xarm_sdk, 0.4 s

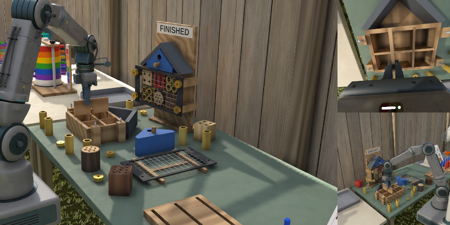R 451 259 123, 0 0 -100, -9 -100 0, 7. Base. Camera -269 -1219 597, 58 76 -30, 80 -60 3
arm.set_servo_cartesian([450.5, 259.4, 123.2, 180.0, -0.2, -5.3])
arm.set_gripper_position(52)
base.move(0.0, 0.0, 0.0)

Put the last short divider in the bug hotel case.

arm.set_servo_cartesian([450.1, 259.5, 113.2, 180.0, -0.2, -5.3])
arm.set_gripper_position(0)
